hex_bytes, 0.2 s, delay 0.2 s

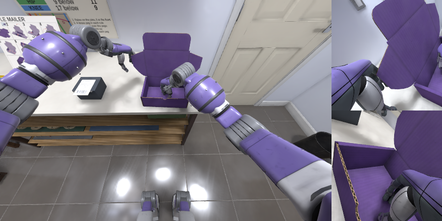R 6 475 427, 3 100 -4, -53 5 85, 25, tips 15 26 124, 21 65 124, 4 66 124, -13 69 122. L -185 348 516, 8 99 12, -54 15 -83, 45, tips 15 -17 124, 21 -76 125, 4 -77 125, -12 -77 121. Base. Head 0 56. Camera 491, 0 83 56, 100 0 0

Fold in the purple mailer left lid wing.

802806802800800800B0A8008008007FF81C80D80E81480B80080080080080080080080080088B800800800800800800800800800800800800800800800800800
